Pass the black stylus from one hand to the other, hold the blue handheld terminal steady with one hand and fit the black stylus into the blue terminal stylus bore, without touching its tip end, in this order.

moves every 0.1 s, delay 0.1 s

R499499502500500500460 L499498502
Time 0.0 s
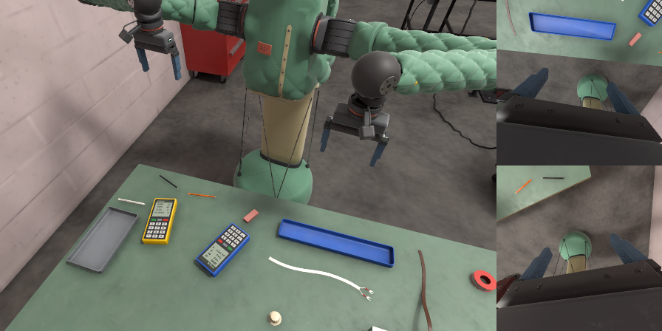C546 R431618461500600500409500542110e352582558 L559629380500600500409500542110e673593432

R499502500500503500460 L498499501
R499506496500507500460 L495501499501501502460
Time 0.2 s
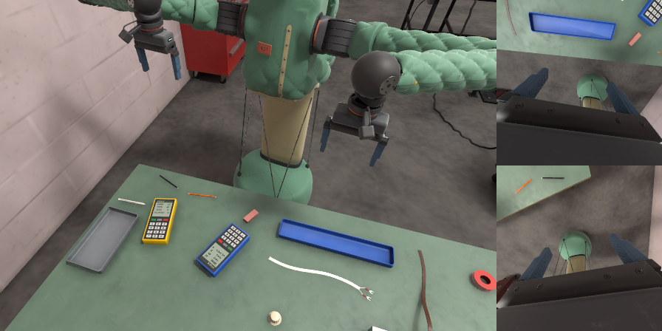C546 R431618460500600500410500544095e352582557 L558629380500600500409500542110e673593432

R498514490500513500460 L490504496503503504460
R497522485500520500469 L485507493505504505460
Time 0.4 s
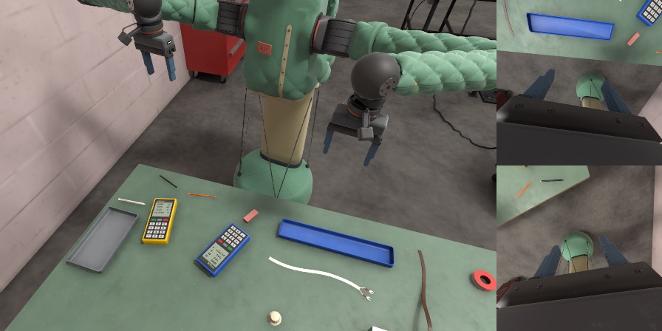C546 R431621458500600500414500552055e353583556 L557630379497600502410496544070e672593431

R497527482500524500500e502506485 L479509491506505507460
R497529480499527500500e503506483 L474511489508507509460
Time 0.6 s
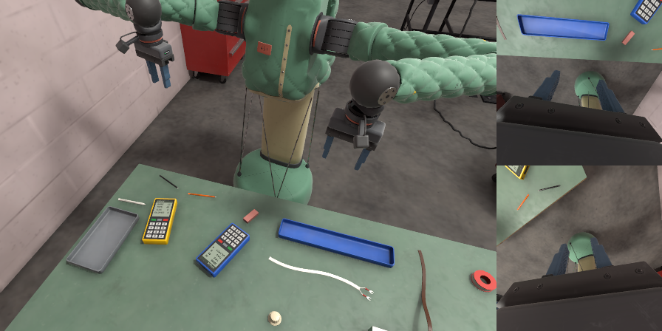C546 R430627454500600501425499566042e353584553 L552633377493599507412490547062e669594428

R496528480499527500500e503507483 L472512489509508510467
R496529480499527500500e504508481 L471512488509507510500
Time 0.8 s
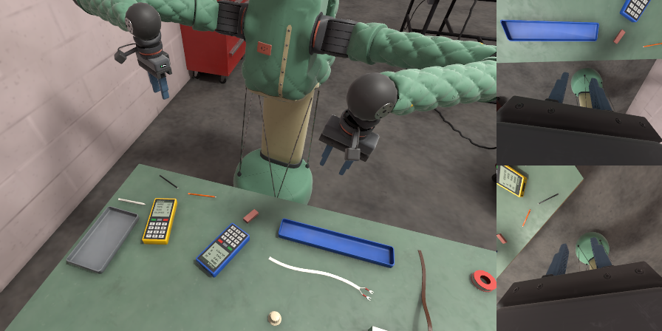C546 R429634449500600501440499580042e353585550 L546636374487598515416481551029e665596425

R496528480499527500500e504509481 L471512488508507510500
R497529480500528500500e505510478 L471512488508508510500
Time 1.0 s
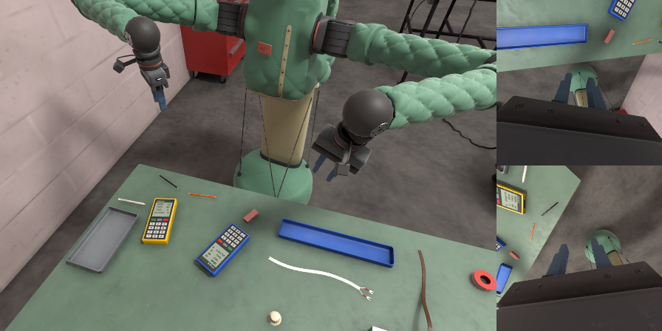C546 R428640445500600500457500590042e354586547 L540639371481596522421471554029e661597422

R497529480500527500500e505511478 L472513488509508510500
R497529480499527500500e505511479 L472512488509507510500
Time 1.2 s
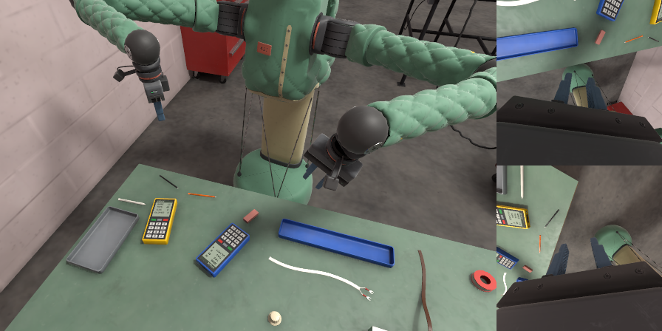C546 R428646440500600501477499597042e355588543 L534642368475592530427462556029e656600418

R496529480499527500500e505510480 L472512488509507510500
R496529480499528500500e506510479 L472511488509507511500
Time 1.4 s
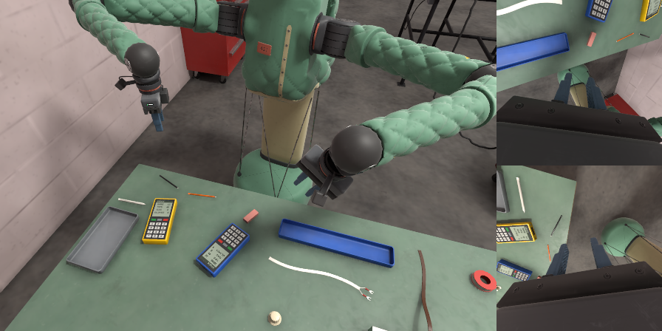C546 R427653435500600501496499600042e356590540 L528645366471588538432453557029e650602415

R497529480499528500500e508511476 L471512488509507511500
R497529480499527500500 L473512487508507510500
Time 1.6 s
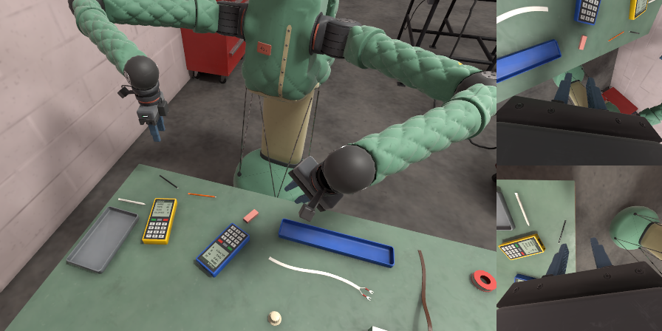C546 R426660431500600500517500599042e357591536 L522647363466582546439444557029e644606412

R496528480499527500500 L472512487508508510500
R496529480499527500500 L473511488509508510500
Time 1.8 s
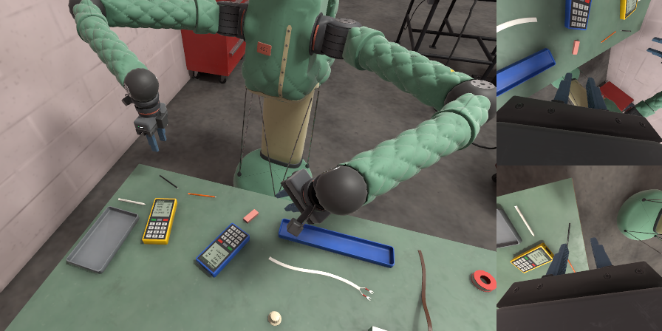C546 R425666426500600500537500593042e358594532 L516650359463577553447436556029e637610409

R497530483500524500500 L473511488509507510500e455521483
R498531487500518500500 L473510488508507510500e454521485
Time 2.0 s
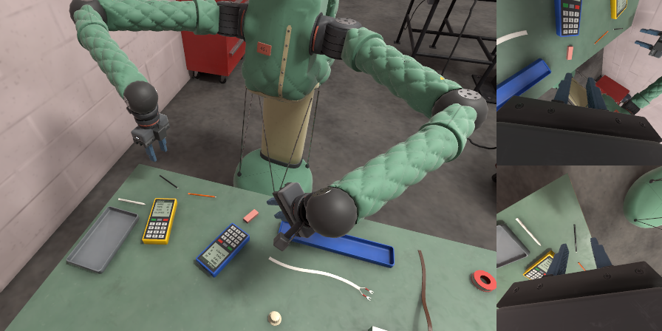C546 R425673422500600500553499585042e359596529 L511653357461570560455429554029e630614406

R499534492499512500500 L475509490507506509500e454521486
R499535497 L479508492507506508500e456521489
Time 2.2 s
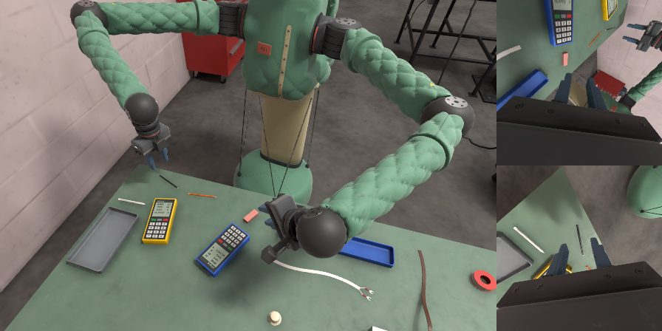C546 R424680420500600500562500579042e360599526 L505656354460563566463423552029e622618404

R500530501 L485505494505504506500e463515491
R500519501 L490503497503502504500e471510493
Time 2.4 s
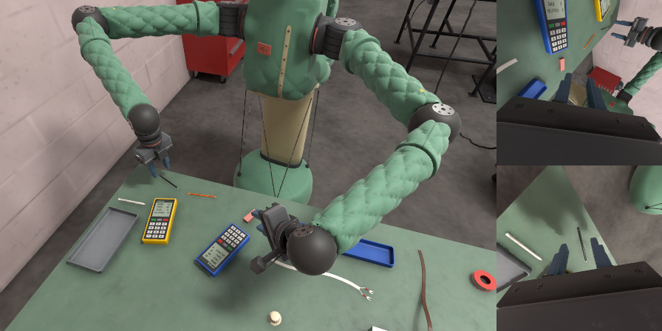C546 R424687419500600500562500578042e360603525 L502657352459558570469419549029e616620402

R500511502e504508491 L495500499501501502500e478509496
R500502501
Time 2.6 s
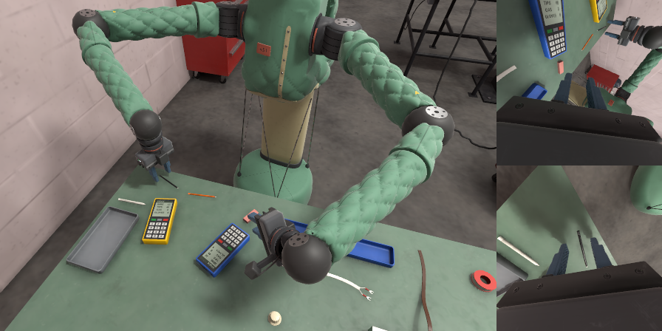C546 R424691419500600500562500578042e360604525 L500658351459557571470418548029e614622402

L500498502500500500500
hold
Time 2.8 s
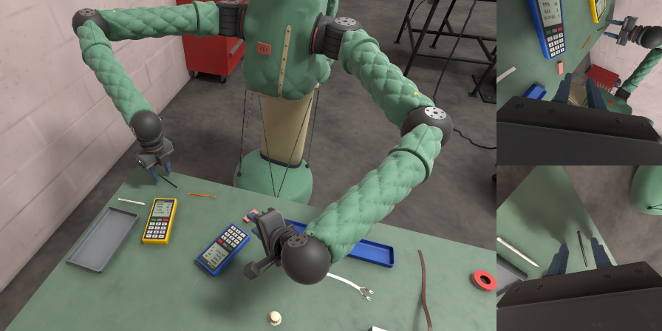C546 R424691419500600500562500579042e360603525 L500658352459557572471418549029e614622402

R500499501
hold
hold
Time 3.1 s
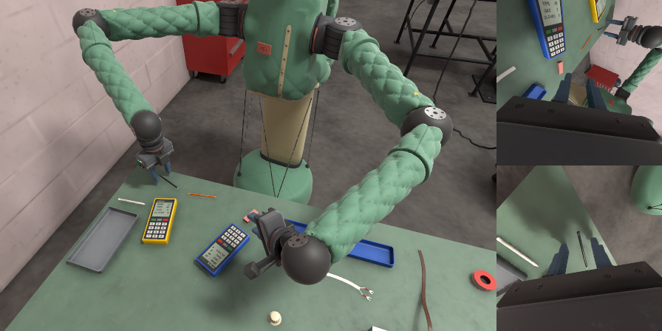C546 R424691419500600500562500579042e360604525 L500658352459557572471418548029e614622402

R500497502 L500497502
hold
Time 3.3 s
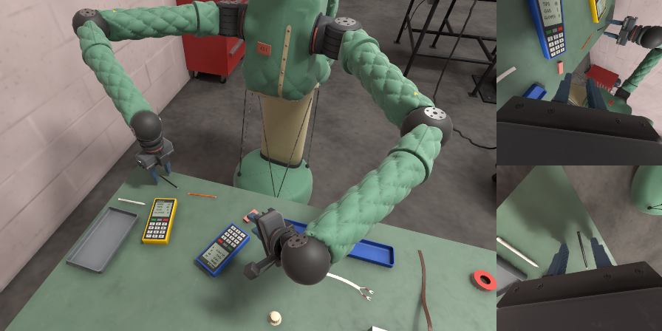C546 R424691419500600500562500579042e360603525 L500658352459557572470418548029e614622402

hold
hold
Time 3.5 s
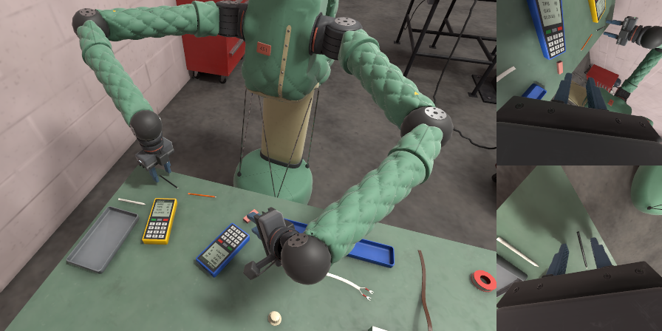C546 R424690420500600500562500579042e360603525 L500657352459557572470418548029e614622402

R500499502500501500478
R500501503
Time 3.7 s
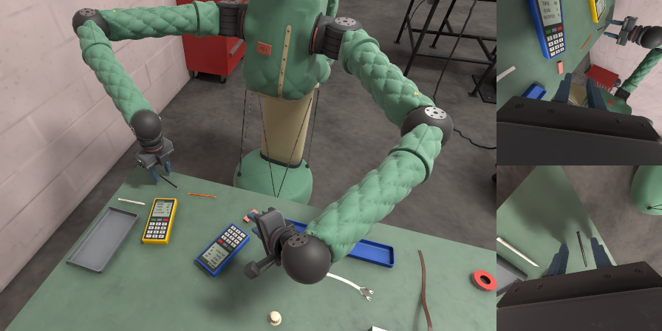C546 R424691420500600500562500578042e360603525 L500658352459557572470418548029e614622402

R499503503
R499503503
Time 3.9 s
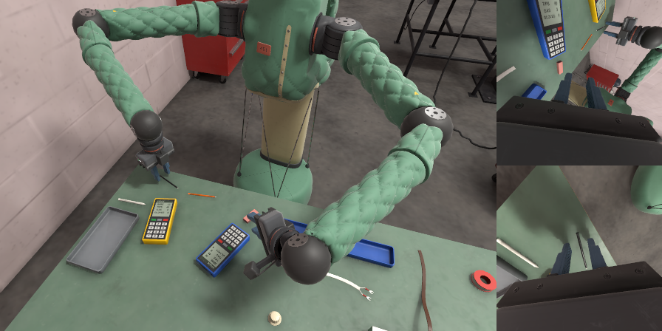C546 R424691420500600500563500578020e360604525 L500658352459557572470418548029e614622402

R499503503
R499503503
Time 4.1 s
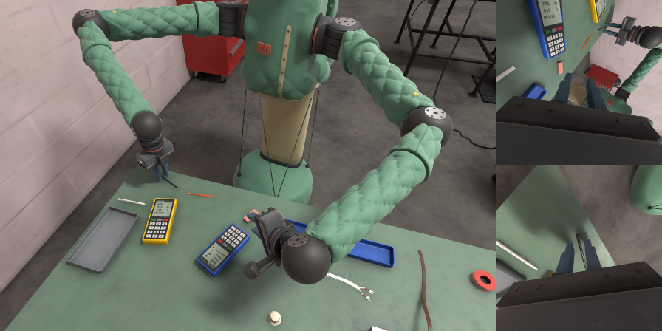C546 R424692421500600500563500578020e359604525 L500658352459557572470418548029e614622402

R499504502
R500504501
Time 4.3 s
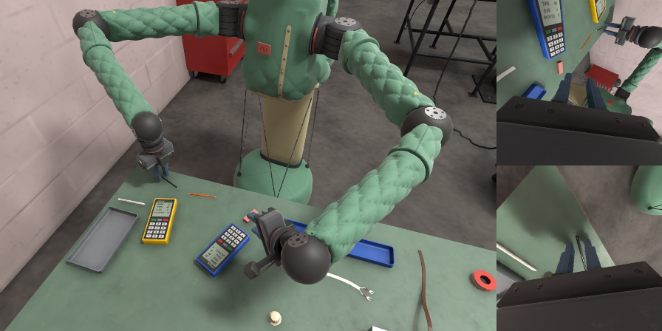C546 R424693421500600500563500578020e359605526 L500657352459557572470418548029e614622402

R500504501
R500504501
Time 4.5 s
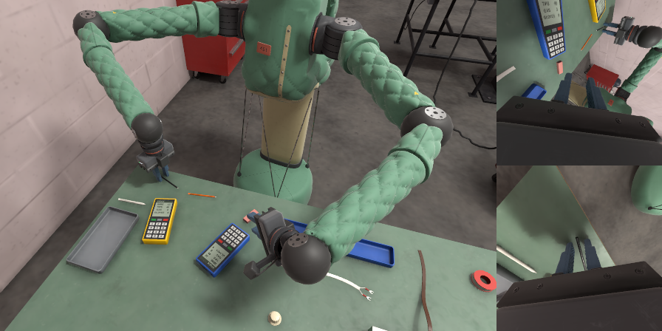C546 R424694421500600500563500578020e359605525 L500658352459557572470418548029e614622402

R500503501
R500503501500500500480
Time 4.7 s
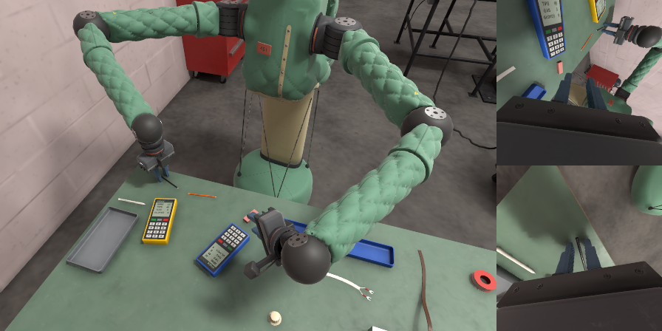C546 R424694421500600500563500578020e359606525 L500657352459557572471418548029e614622402

R500499501
hold
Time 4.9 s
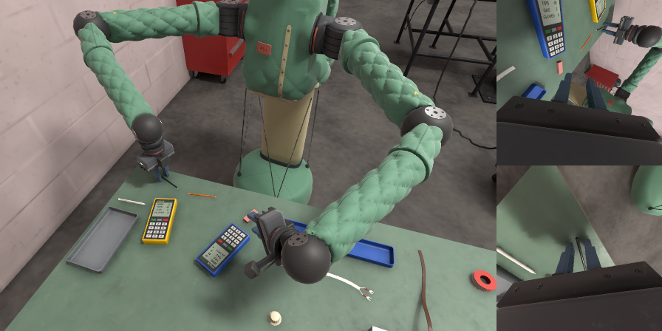C546 R424694421500600500563500578005e359606525 L500657352459557572471418548029e614622402

hold
hold
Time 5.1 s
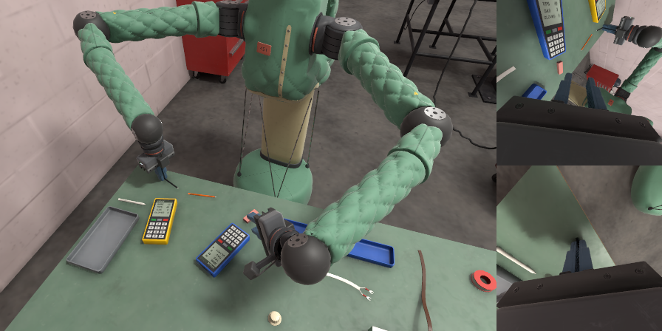C546 R424694421500600500563500578003e359606525 L500658352459557572470418548029e614622402

hold
hold
R500493501
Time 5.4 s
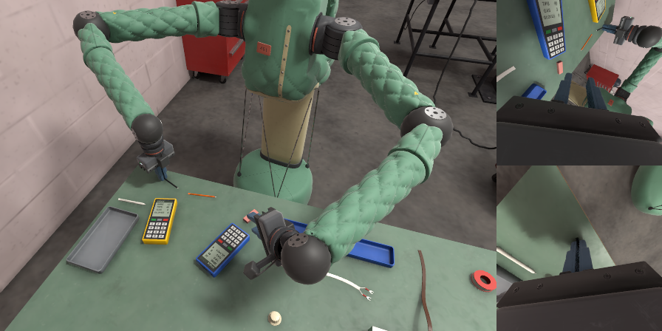C546 R424694421500600500563500578003e359606525 L500658352459557572470418548029e614622402

R501486501 L498499501500501501500
R503478498499498500500 L497500500501501501500
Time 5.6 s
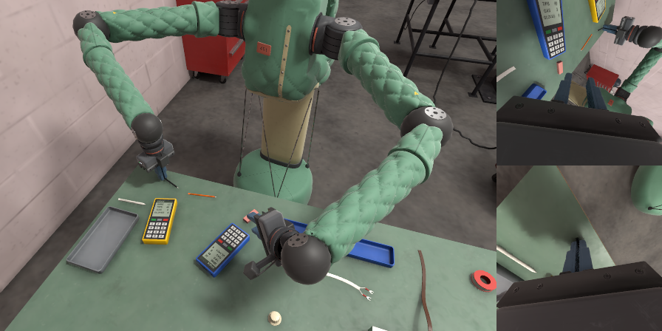C546 R424692421500600500563500578003e359605526 L500658352459556572471417549029e614622402

R508474492497495500500 L495501499502501502500
R517476481494491501500 L495501498502501502500
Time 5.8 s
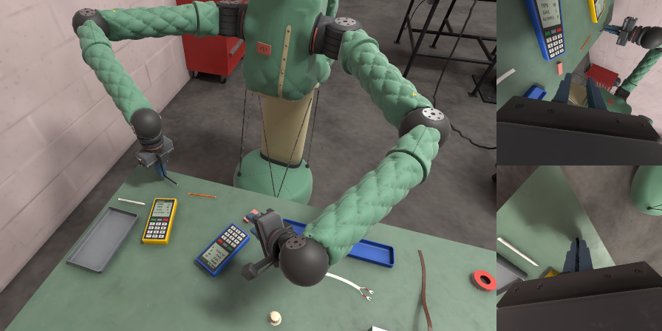C546 R425687419500600498560502580003e360603525 L499658351459555573472416547029e612623401

R527481471492486501500e516495473 L494502498502502502500
R533486464490482502500 L493502498502502503500
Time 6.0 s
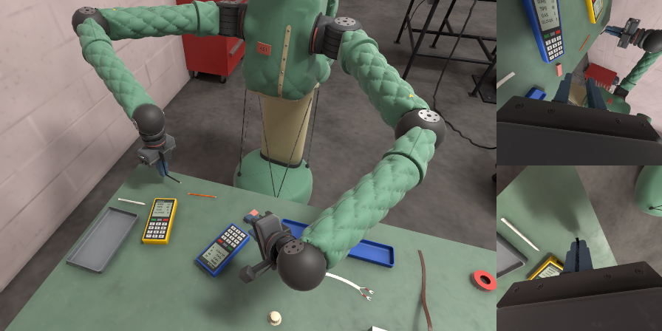C546 R431683413500600492552507585003e362601521 L498659350459553574474415546029e610624401

R537487460488481502500 L491503499503502503500
R538489461488481501500 L492504500503502503500
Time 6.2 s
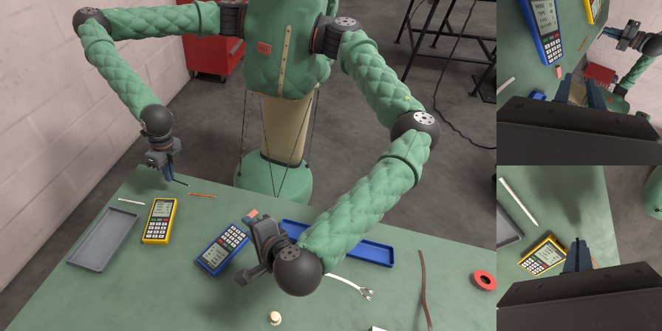C546 R438680404500599484539515591003e366600514 L496660350459550576477414545029e606625401

R537489461488480501500e523505467 L491504502502502503500
R537488461488479502500 L491503503501502502500
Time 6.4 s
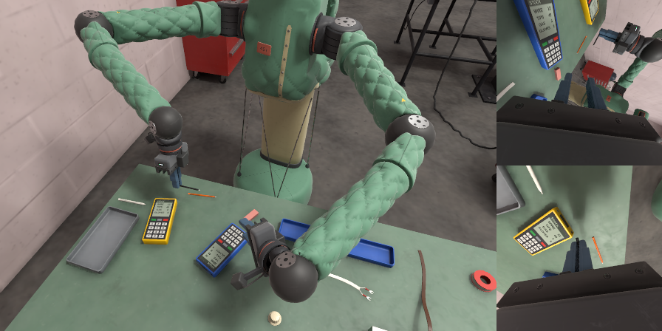C546 R446679395502597476525522594003e371600508 L494661350459548578480412543029e604627401

R538487460488480502500 L492502505501502502500
R538488460488480501500 L493503506
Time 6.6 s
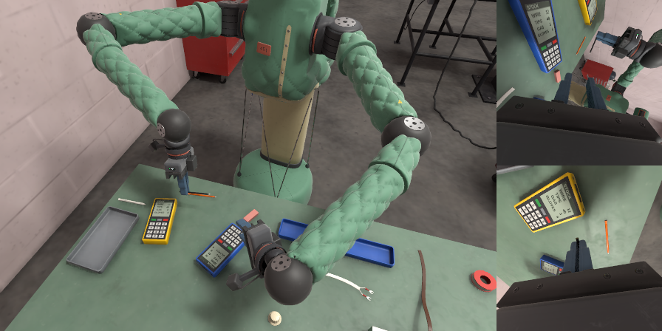C546 R454676386504595469510531595003e375600502 L492662350460547579482412543029e602628400

R538488460487480501500e524509472 L495503506501500501500
R538487461487480501500 L495502507
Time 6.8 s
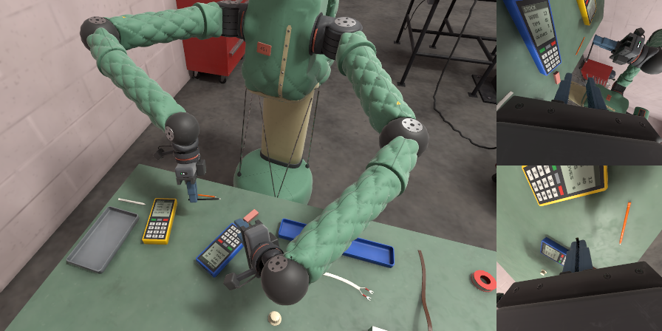C546 R462674377508592462495539592003e380601496 L491663351460546579482411542029e602629400

R538487462488480501500 L496502507
R537488462488480501500 L497500507
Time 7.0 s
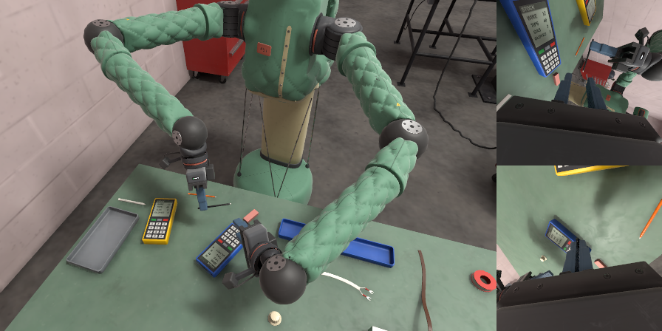C546 R471671368514589456481546587003e385602491 L491664352459546579483411542029e602630401

R533489466489482501500 L498500505
R525491475491487501500 L498499504e485502498
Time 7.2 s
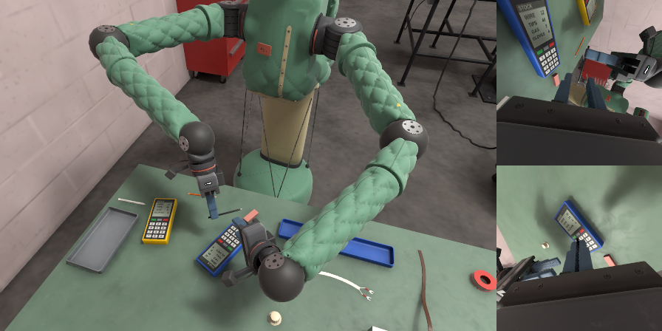C546 R478669360519585451469552579003e390605486 L490664353459546579483411542029e602630401

R517493484494492500500 L498499503
R508496493497496500500
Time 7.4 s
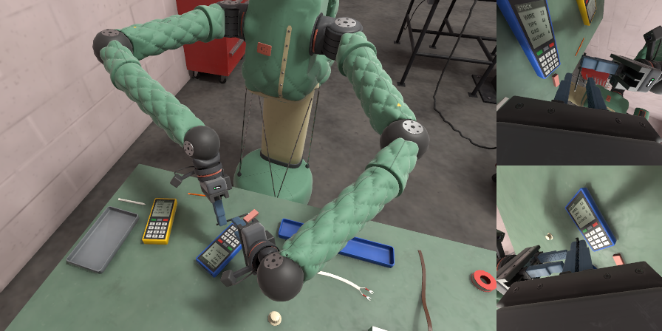C546 R482668356522583449464556575003e392605484 L490664353459546579483411542029e602629401

hold
R499498501
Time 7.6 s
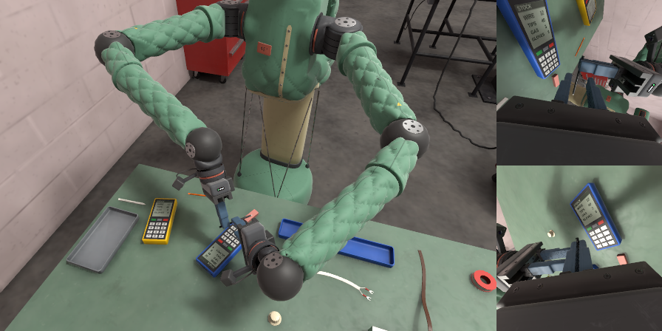C546 R483668355522583448463556574003e393606483 L490664354459546579482411542029e602630401

hold
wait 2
R499498502
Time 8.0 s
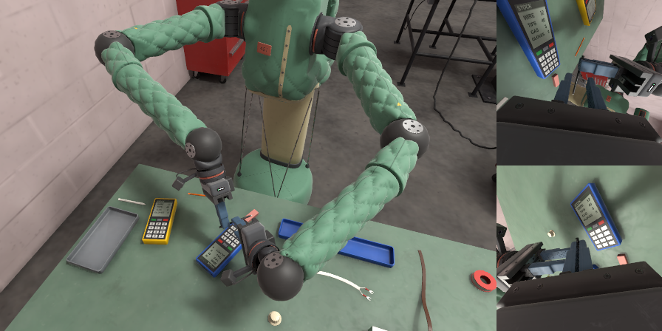C546 R483668355522583448463556574003e393606483 L490664353459546579482411542029e602630401

L499498503
hold
R499498502
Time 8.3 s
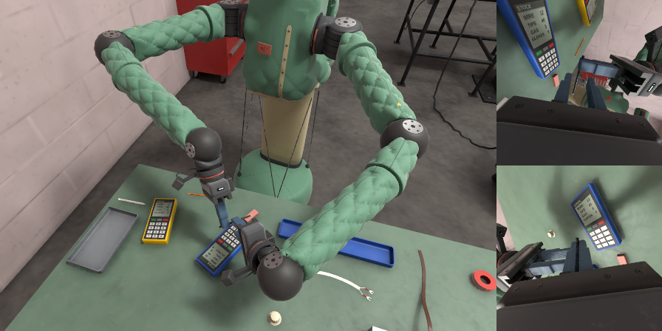C546 R483668355522583448463556574003e393606483 L490664354459546579482411542029e603630401

hold
hold
L498501505500501500494
